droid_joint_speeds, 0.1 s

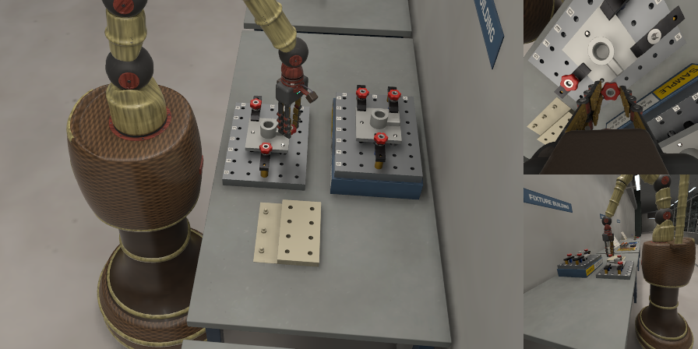R joints -11 6 39 106 -1 29 -129, 473 84 136, 0 -1 -100, 64 77 -1, 37. Torso joints 272. Base. Camera 494 -1280 1427, -5 67 -74, 100 8 0

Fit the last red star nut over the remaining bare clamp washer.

[-0.61, 0.02, -0.04, -0.07, -0.12, 0.06, -0.96, 0.80, 0.000, 0.000, 0.000, 0.00]
